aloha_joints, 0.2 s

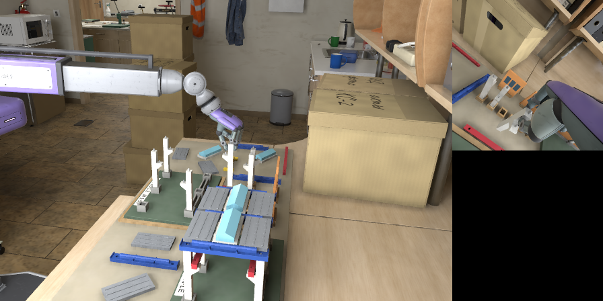R joints -20 87 249 -9 -51 16, 844 280 209, 0 0 -100, 99 14 0, 0, tips 15 33 122, 17 59 122, 7 33 70, -8 29 65, -17 31 57. Torso joints 694. Base. Camera 1170 -822 673, -27 88 -38, 95 30 2
[-0.348, 1.524, 0.249, -0.165, -0.894, 0.273, 0.00, 0.015, 0.033, 0.122, 0.017, 0.059, 0.122, 0.007, 0.033, 0.070, -0.008, 0.029, 0.065, -0.017, 0.031, 0.057, 0.694, 0.000, 0.000, 0.000]

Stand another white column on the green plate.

[-0.421, 1.528, 0.224, -0.213, -0.916, 0.365, 0.00, 0.018, 0.049, 0.116, 0.019, 0.043, 0.116, 0.007, 0.032, 0.071, -0.008, 0.029, 0.063, -0.017, 0.031, 0.058, 0.695, 0.000, 0.000, 0.000]
